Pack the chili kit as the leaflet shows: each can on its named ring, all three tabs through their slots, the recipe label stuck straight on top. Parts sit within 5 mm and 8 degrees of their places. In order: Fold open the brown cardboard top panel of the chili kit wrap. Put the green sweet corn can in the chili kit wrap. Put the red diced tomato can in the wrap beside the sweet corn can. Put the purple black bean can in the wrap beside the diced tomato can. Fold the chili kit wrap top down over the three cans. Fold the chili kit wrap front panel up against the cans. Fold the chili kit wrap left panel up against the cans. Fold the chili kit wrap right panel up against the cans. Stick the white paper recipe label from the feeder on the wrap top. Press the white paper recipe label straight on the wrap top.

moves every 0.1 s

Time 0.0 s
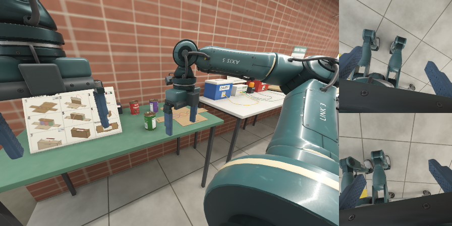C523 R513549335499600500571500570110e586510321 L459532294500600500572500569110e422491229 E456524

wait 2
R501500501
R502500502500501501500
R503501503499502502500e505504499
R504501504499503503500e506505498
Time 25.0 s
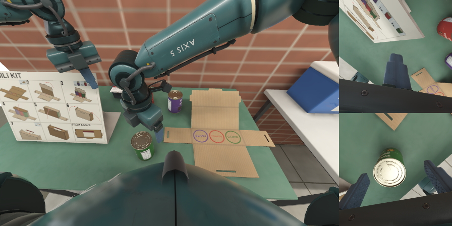C548 R483583303501600501576500435096e551496299 L437560334501600502581498559000e388505277 E502548

R478506491499506501500e479505500 L484490482497495502500e487510488
R490503497e492502500 L493496492e494506496
Re499500500 L499500498499500501500
hold
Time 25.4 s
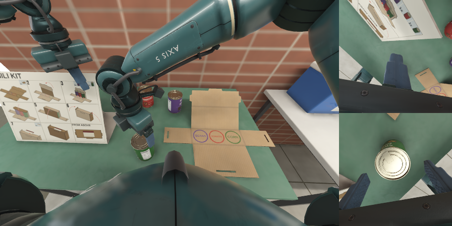C548 R478584302500600500573500432096e545498298 L434558331500600500579500561000e384508273 E502548

hold
R497513501
R495527501500499501500
R496536501
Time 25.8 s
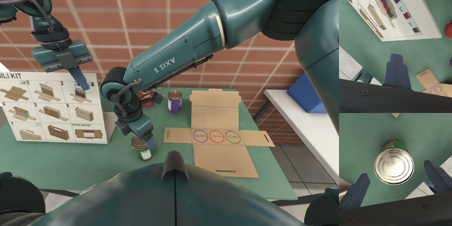C548 R477592302500600500574500433096e543501300 L434559331500600500579500561000e385508273 E502548

R498537500
R499533499
R500525499
R500514500
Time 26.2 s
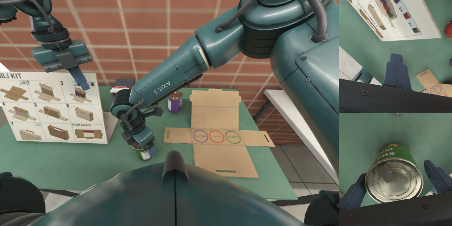C548 R477605302500600500574500432096e539508302 L434559331500600500579500561000e384508273 E502548

hold
hold
R500500500500500500464
hold
hold
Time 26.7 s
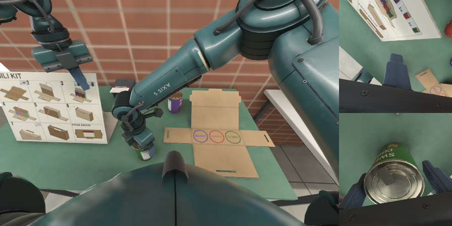C548 R477605302500600500574500432086e539509302 L434559331500600500579500561000e384508273 E502548

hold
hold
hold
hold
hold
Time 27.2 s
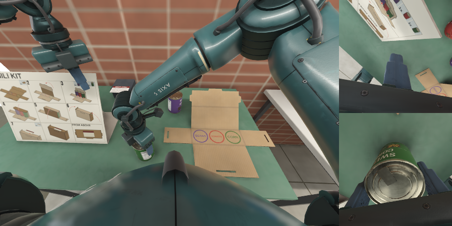C548 R477605302500600500574500432074e539509302 L434559331500600500579500561000e384508273 E502548

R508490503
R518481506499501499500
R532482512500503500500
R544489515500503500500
